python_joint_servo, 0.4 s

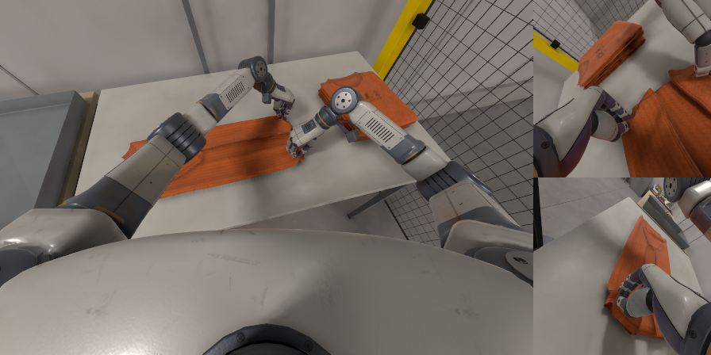R joints 46 38 -53 95 91 -80 -62, 480 -116 861, -1 2 -100, -25 97 2, 0, tips 15 44 121, 18 60 125, 4 57 125, -12 52 122, -28 54 109. L joints 64 0 -55 42 75 -63 -49, 668 -66 861, 1 -3 -100, -25 97 -3, 0, tips 14 -36 124, 22 -51 126, 2 -51 126, -13 -47 122, -28 -49 110. Torso joints 702. Base. Head 0 63. Camera 113 0 1393, 45 0 -89, 0 -100 0
right.servo_j([0.803, 0.665, -0.919, 1.657, 1.584, -1.390, -1.080])
right.gripper.move(0.000)
right.move_thumb(0.015, 0.044, 0.121)
right.move_index(0.018, 0.060, 0.125)
right.move_middle(0.004, 0.057, 0.125)
right.move_ring(-0.012, 0.052, 0.122)
right.move_little(-0.028, 0.054, 0.109)
left.servo_j([1.110, -0.006, -0.952, 0.731, 1.306, -1.108, -0.856])
left.gripper.move(0.000)
left.move_thumb(0.014, -0.036, 0.124)
left.move_index(0.022, -0.051, 0.126)
left.move_middle(0.002, -0.051, 0.126)
left.move_ring(-0.013, -0.047, 0.122)
left.move_little(-0.028, -0.049, 0.110)
torso.move(0.702)
base.move(0.000, 0.000, 0.000)
head.move(0.001, 1.101)

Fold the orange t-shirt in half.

right.servo_j([0.859, 0.656, -0.901, 1.715, 1.603, -1.435, -0.984])
right.move_thumb(0.020, 0.068, 0.109)
right.move_index(0.019, 0.040, 0.117)
right.move_middle(0.004, 0.047, 0.120)
right.move_ring(-0.012, 0.051, 0.122)
left.servo_j([1.134, 0.054, -0.937, 0.856, 1.300, -1.180, -0.773])
left.move_thumb(0.020, -0.072, 0.106)
left.move_index(0.018, -0.030, 0.115)
left.move_middle(0.004, -0.041, 0.120)
head.move(0.000, 1.098)
